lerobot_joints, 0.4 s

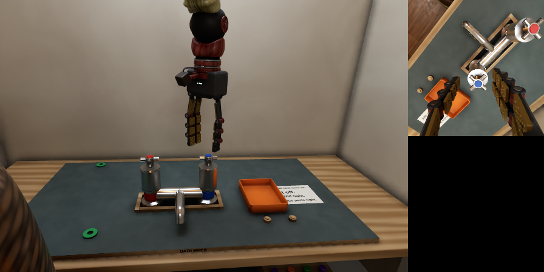R joints 21 31 31 83 1 35 10, 601 -210 213, 1 1 -100, 51 86 1, 60. Torso joints 417. Base. Camera -3 -287 448, 93 12 -34, 14 -99 3
{"j1.pos": 20.5, "j2.pos": 31.0, "j3.pos": 31.0, "j4.pos": 83.1, "j5.pos": 0.8, "j6.pos": 34.5, "j7.pos": 9.8, "grip.pos": 45, "t1.pos": 417.0, "forward.pos": 0.0, "left.pos": 0.0, "turn_left.pos": 0.0}

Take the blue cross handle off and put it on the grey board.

{"j1.pos": 20.4, "j2.pos": 38.0, "j3.pos": 31.1, "j4.pos": 77.6, "j5.pos": 0.6, "j6.pos": 32.5, "j7.pos": 10.9, "grip.pos": 45, "t1.pos": 417.0, "forward.pos": 0.2, "left.pos": 0.0, "turn_left.pos": 0.0}
